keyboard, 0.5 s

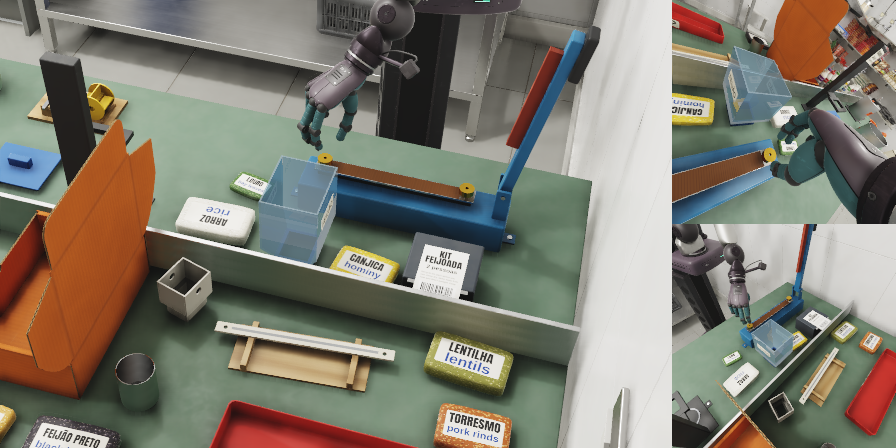R 26 1088 1293, -7 99 -9, -85 -10 -52, 35, tips 15 22 124, 24 72 125, 6 72 125, -10 40 66, -21 39 60. Base. Camera 2055, 3 71 70, 100 -4 0

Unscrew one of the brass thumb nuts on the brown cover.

> a3 f12 s1 i1 e20 l2
